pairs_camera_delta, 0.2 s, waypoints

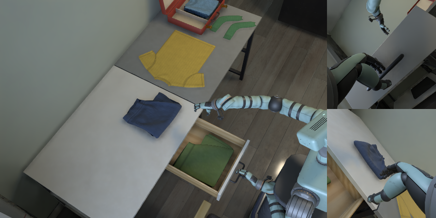R 223 18 1978, -14 45 88, -93 -37 4, 60, tips 13 3 105, 18 76 106, 3 76 105. L 448 383 1986, -61 1 80, 60 67 44, 29, tips 13 -19 104, 18 -60 105, 4 -60 105. Base. Camera 1955, -6 -51 -86

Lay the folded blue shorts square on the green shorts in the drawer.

R: position x=+0 y=+0 z=+0 grip=-4 thumb thumb_x=+0 thumb_y=+0 thumb_z=-1 index index_x=+0 index_y=-1 index_z=+0 middle middle_x=+0 middle_y=-2 middle_z=+0 | L: position x=+9 y=-3 z=-18 rotation rx=-2.6 ry=+3.5 rz=-1.3 grip=+1 thumb thumb_x=+0 thumb_y=+0 thumb_z=+0 index index_x=+0 index_y=+0 index_z=+0 middle middle_x=+0 middle_y=-1 middle_z=+0 | base forward=+0 left=+0 turn_left=+0.0
